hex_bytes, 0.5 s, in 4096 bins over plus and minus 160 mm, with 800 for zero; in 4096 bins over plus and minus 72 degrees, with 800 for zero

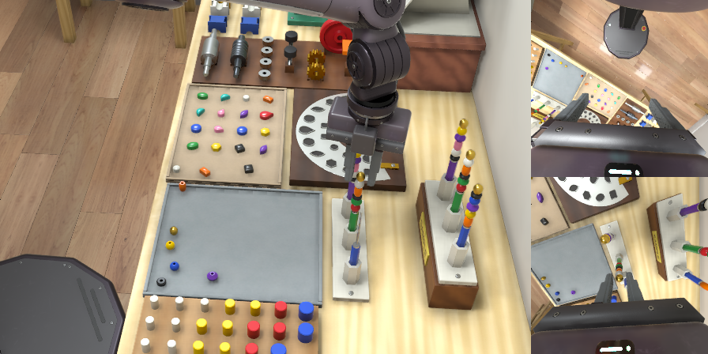R 159 753 798, 0 100 0, 96 0 -28, 23. L -278 509 1105, 0 100 0, -42 0 91, 110. Base. Camera 922, 1 69 72, 100 -2 0

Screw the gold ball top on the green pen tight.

7FA7FE80C8037FE54BEEF800800800800800800000800800800
